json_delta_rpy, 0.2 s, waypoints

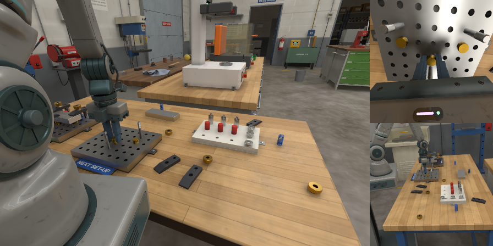R 399 66 49, 0 0 -100, -8 -100 0, 18. Base. Camera -71 -238 342, 89 13 -44, 13 -99 -3

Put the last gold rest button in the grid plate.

{"arm": {"position": {"x": 0.0, "y": 0.1, "z": -3.1}, "grip": 0.00}, "base": {"forward": 0.1, "left": 0.0, "turn_left": 0.0}}
